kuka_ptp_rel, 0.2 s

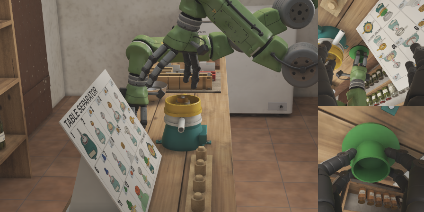R joints -13 38 18 35 152 97 50, 676 -54 40, 16 7 -99, -39 92 0, 44, tips 19 -30 146, 18 30 146, -18 30 146, -18 -31 146. L joints -10 -11 72 72 119 149 -11, 541 119 249, 34 -6 -94, 73 65 22, 126, tips 18 74 147, 18 -74 146, -18 -74 146, -18 74 146. Torso joints 733. Base. Camera 444 1362 594, 10 -94 -32, -100 -9 -3

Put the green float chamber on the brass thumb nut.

R: PTP_REL {A1 -0.02, A2 -0.47, A3 0.99, A4 0.46, A5 -0.57, A6 1.29, A7 -0.51}
R: GRIP(28.9)
